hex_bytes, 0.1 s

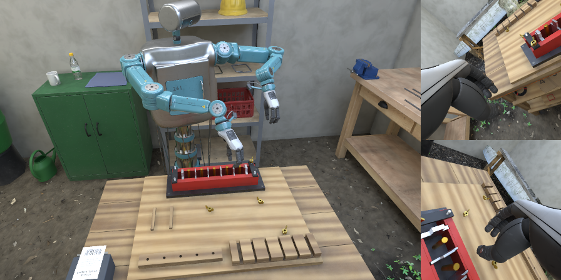R 75 689 864, -5 100 -3, 52 0 -85, 30, tips 15 24 124, 21 69 125, 4 70 125. L 273 659 1146, 0 100 0, -36 0 93, 23, tips 15 -28 124, 22 -66 125, 5 -67 125. Base. Camera 1716, -2 56 83, 100 3 0

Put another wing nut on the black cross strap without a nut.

800800800800800800AFE800800800800800800800800800800800800800800800C0E8008008008008008008008008007FB931735
